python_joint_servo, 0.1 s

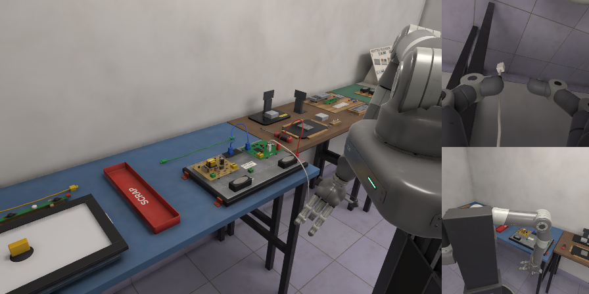R joints 112 83 11 101 -69 -10 -94, 72 -428 663, 32 -10 -94, 53 84 9, 29, tips 0 -27 157, 30 125 157, 0 25 160, -30 125 157. Torso joints 917. Base. Camera 404 540 1447, 4 -89 -46, -100 -6 3
arm.servo_j([1.959, 1.449, 0.191, 1.765, -1.199, -0.177, -1.648])
arm.gripper.move(0.029)
arm.move_thumb(0.000, -0.027, 0.157)
arm.move_index(0.030, 0.125, 0.157)
arm.move_middle(0.000, 0.025, 0.160)
arm.move_ring(-0.030, 0.125, 0.157)
torso.move(0.917)
base.move(0.000, 0.000, 0.000)

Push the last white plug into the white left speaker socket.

arm.servo_j([1.962, 1.477, 0.176, 1.710, -1.486, -0.220, -1.411])
arm.move_thumb(0.000, -0.027, 0.158)
arm.move_index(0.030, 0.126, 0.157)
torso.move(0.916)
